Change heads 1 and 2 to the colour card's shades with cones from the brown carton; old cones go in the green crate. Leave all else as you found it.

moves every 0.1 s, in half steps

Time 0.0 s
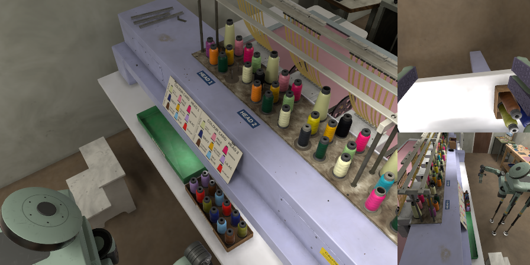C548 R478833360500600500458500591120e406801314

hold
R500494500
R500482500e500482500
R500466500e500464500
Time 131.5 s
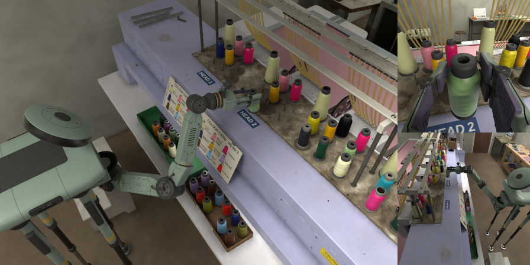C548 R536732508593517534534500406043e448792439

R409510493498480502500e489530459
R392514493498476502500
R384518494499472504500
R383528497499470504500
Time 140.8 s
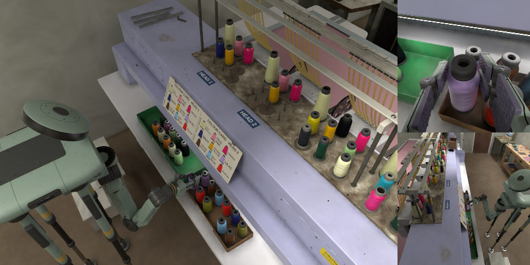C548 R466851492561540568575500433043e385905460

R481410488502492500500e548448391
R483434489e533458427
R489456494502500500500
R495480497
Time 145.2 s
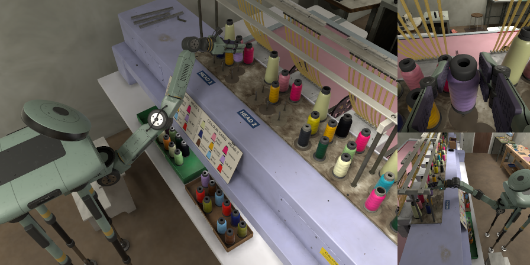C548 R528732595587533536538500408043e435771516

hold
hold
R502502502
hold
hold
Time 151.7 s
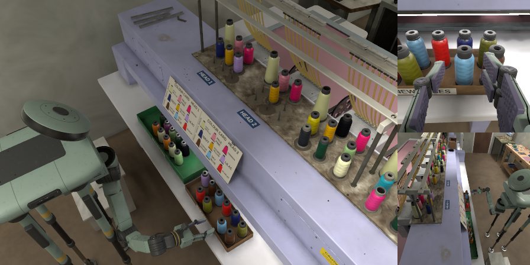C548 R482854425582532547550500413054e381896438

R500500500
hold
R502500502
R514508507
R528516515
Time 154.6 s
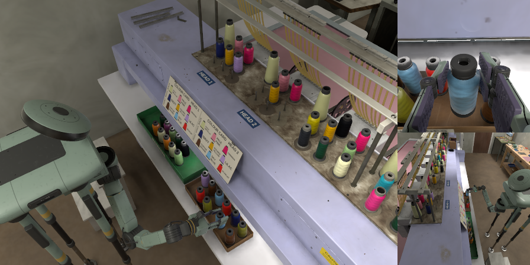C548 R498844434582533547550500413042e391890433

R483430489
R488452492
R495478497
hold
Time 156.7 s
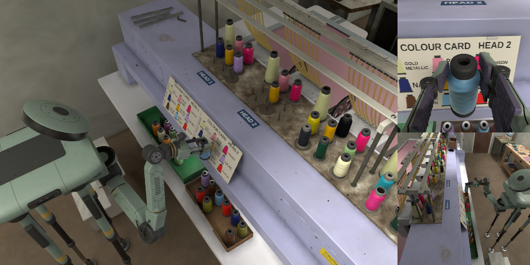C548 R484778488583533545548500412042e425836416

R481412584
R482412586500502498500
R483416583
R486418589
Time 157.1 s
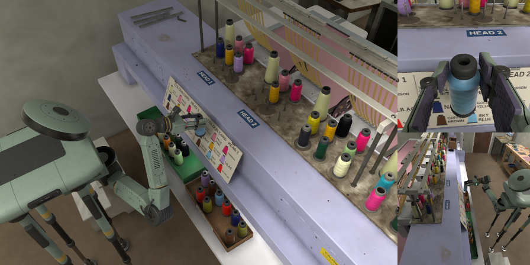C548 R480759507583533544547500412042e435810425

R489424592
R495430599
R501438602502502498500
R509446607e516424585
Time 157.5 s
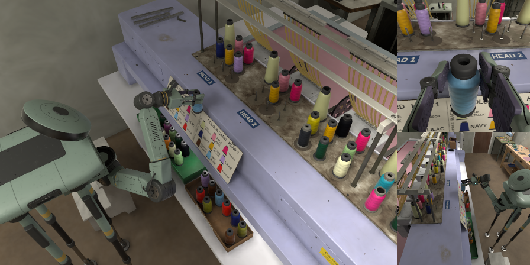C548 R479743528584533543546500411042e439788440

R514454612e515436589
R520466610e511448588
R526474611e512458594
R531480616502500498500e522482612
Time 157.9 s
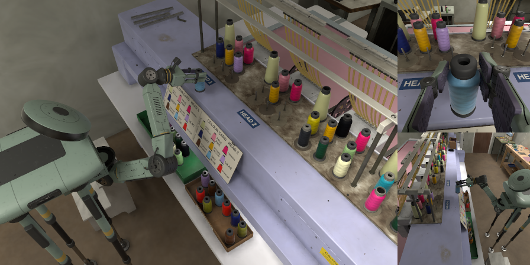C548 R483735553584533543546500411042e442775460

R533488616e527504627
R535492615e516504621
R539492614500502498500e504502624
R547494604e497504611
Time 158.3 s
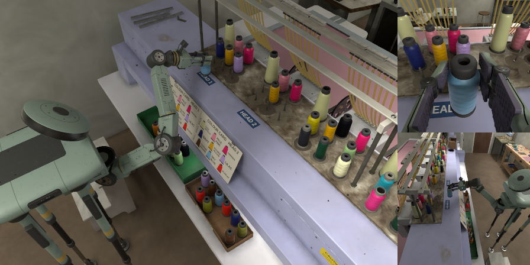C548 R490732578584533542545500411042e445774487

R559498592
R570502571
R574504552
R565506537
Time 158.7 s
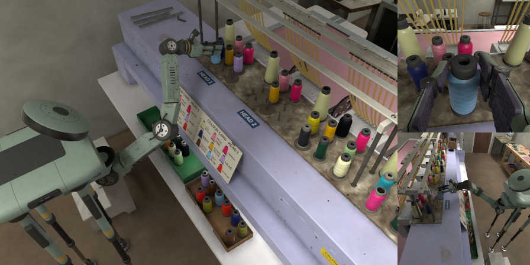C548 R504731594585533542544500410042e442773504

R550506524
R527506511
R511504502
R504504499500500500500
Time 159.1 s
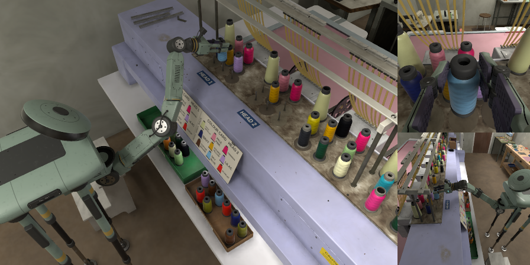C548 R510732598585532542545500410042e441773508

hold
hold
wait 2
R502500500
hold
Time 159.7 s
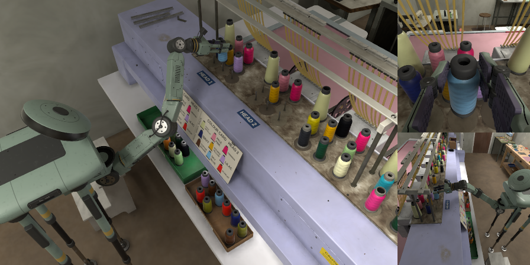C548 R511732598585532542545500410042e441774508

hold
hold
R500516500
R500536500
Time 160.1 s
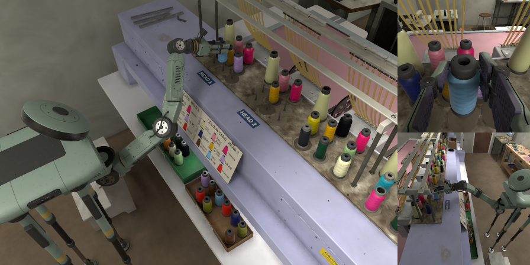C548 R510735598585532542545500410042e441774507

R502552500
R500556500
R500552500
R500540500
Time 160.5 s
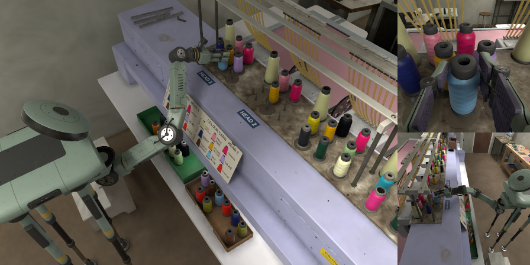C548 R511746598585532542544500410042e447781502

R500528500
R500518500500500502515
R500508500
R500504498500500500500
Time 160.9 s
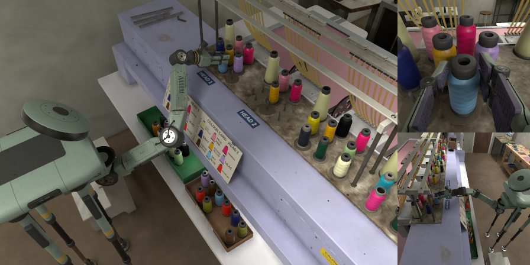C548 R510749598585532542545500411042e448784501

hold
R502504500
hold
hold
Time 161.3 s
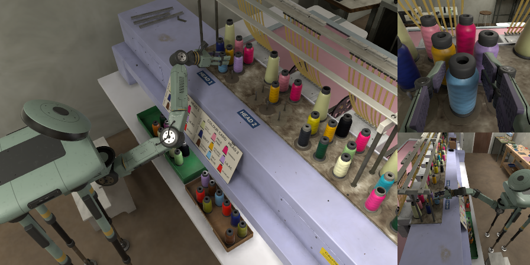C548 R511750598585532542545500410056e448784500

hold
hold
hold
R484492493
R468482482e500496490
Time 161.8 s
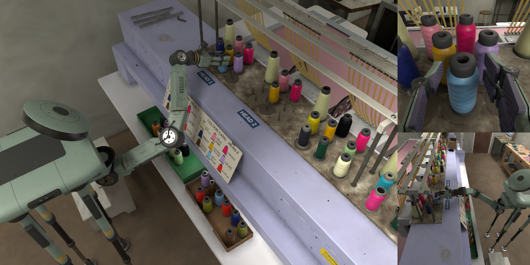C548 R509749597585532542545500410057e448784500

R449472472
R436472461500500500496
R432480439500496500500
R433492418498492500500
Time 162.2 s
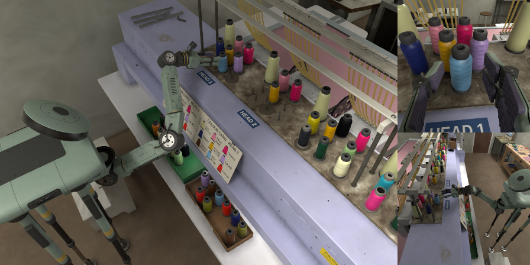C548 R496744588584532544546500411054e449782492

R439504405498490502500
R440510400498490502500e513532415
R441514398498488502500
R443518396498488502500
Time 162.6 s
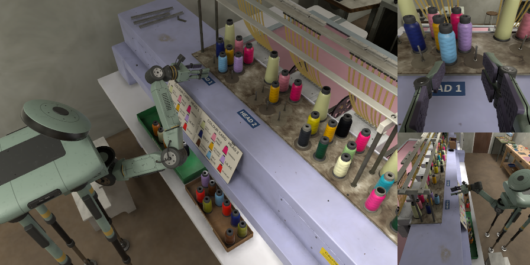C548 R483745567580532550553500415053e451788473

R447528397498488502500
R452538400498488502500
R458550401498488500500e482554396
R463560402498488500500e475566393
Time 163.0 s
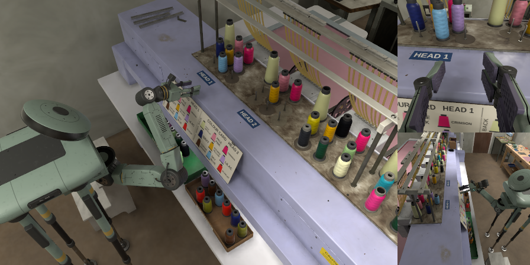C548 R472753545576532557560500420053e450800453

R470570408498488502500e480592414
R478582415498486502500
R485590421498486502500
R490594424498488502500
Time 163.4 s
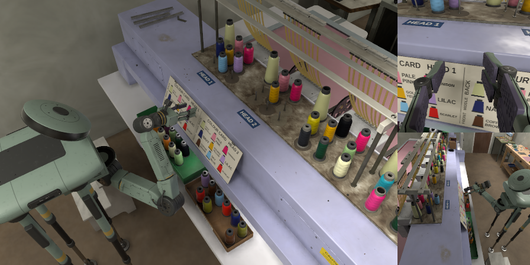C548 R467770525570532564568500426053e444823437

R493594430498488502500
R494598434498488502500
R495602431500490502500e432642486
R495600431500492502500e424636498
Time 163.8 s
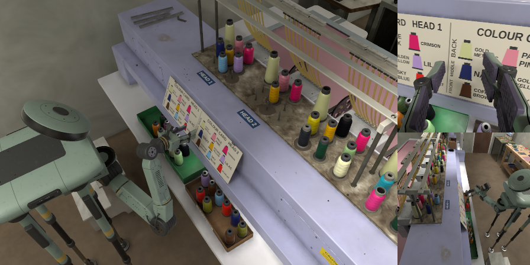C548 R465791510564532570573500432053e431853430

R494600432498492502500e415628506
R494596432498494500500e412612517
R494596432498496500500e410606530
R494596432
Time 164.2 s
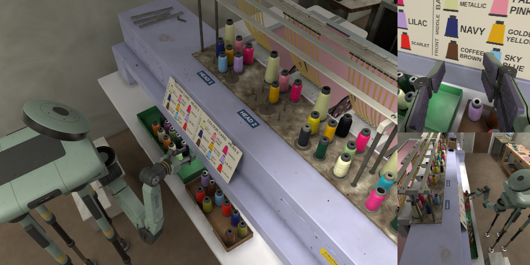C548 R464812495561531573576500436053e411881434

R494596432498502502500
R493596430498506502500
R491596430498510502500
R492594432498514502500
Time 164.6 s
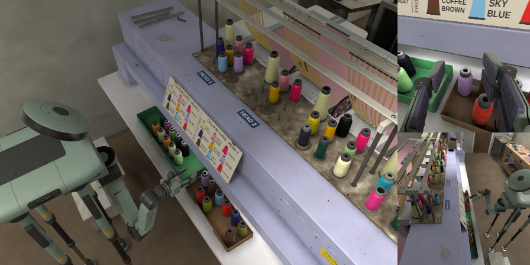C548 R462833480564531570574500433053e392898447

R492592434498516502500
R493584440498516500500
R494564452498514500500
R495542468498510502500
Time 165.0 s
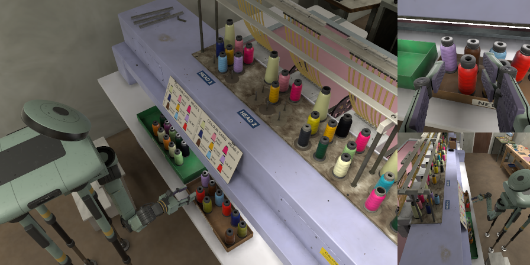C548 R460851467571531563566500425053e379907463

R499520484
R499506496
hold
R500500500
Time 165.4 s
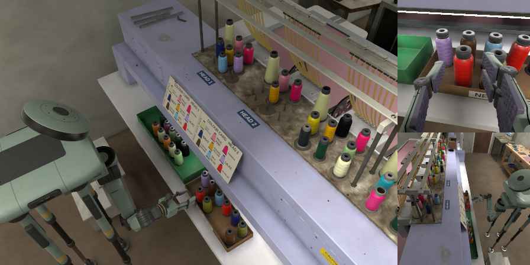C548 R460854465572532561564500423053e378907465

R502500502
R512508508
R522516518
R535524529
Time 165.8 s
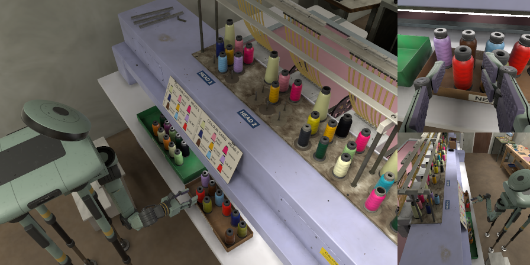C548 R463856468572532561564500423053e378908467

R542530536
R542528536
R540524534
R533518530
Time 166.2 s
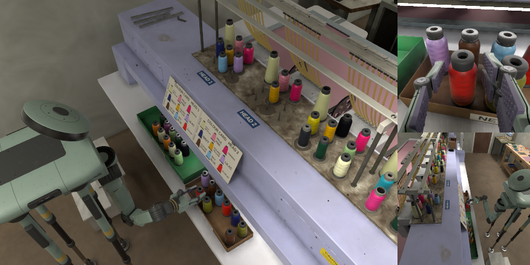C548 R472862475572532561565501424053e377908472

R525512523
R515506513
hold
hold
R500500500500502500467
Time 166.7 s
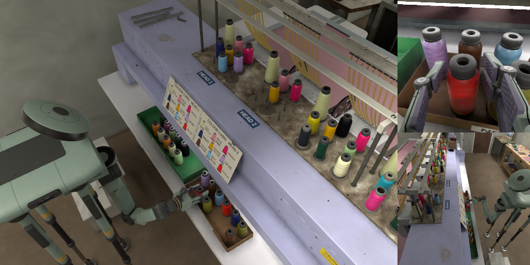C548 R475863478572532561564500424053e377909473

hold
hold
hold
hold
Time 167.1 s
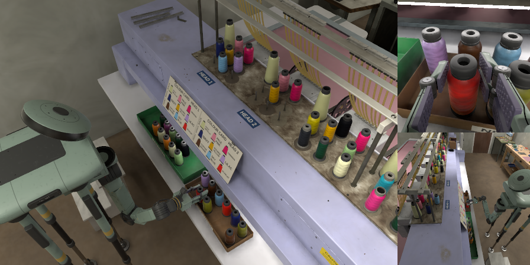C548 R475863478573532560564500423043e377909473

hold
R500498500
R500482500
R498462498
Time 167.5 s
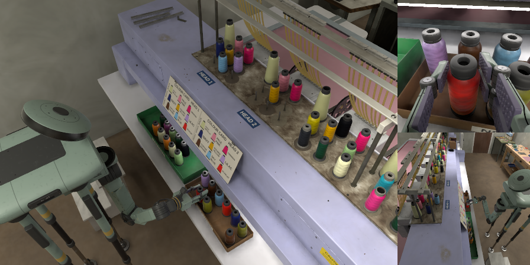C548 R475862478573532560564500423043e378908472

R495440497
R495424497
R488416492e546470419
R481412490
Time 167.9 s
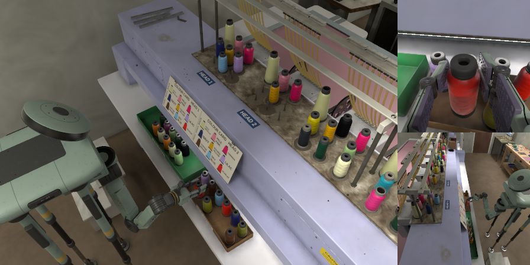C548 R474846477573533560564500423042e387904458

R483430489
R489454494
R493478497
hold
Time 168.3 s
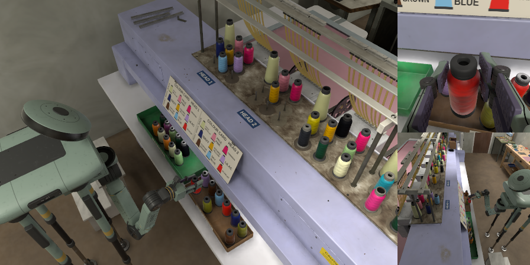C548 R471835475573533560564500423042e393899448

hold
hold
R503482505
R505458513500502500500
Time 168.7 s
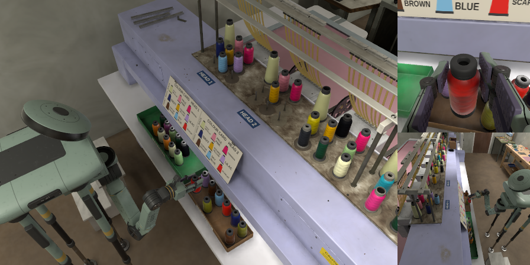C548 R471833476573533560564501423042e394898447

R509430525498504500500
R512406536500506498500
R513392542500508498500
R512388547502508498500
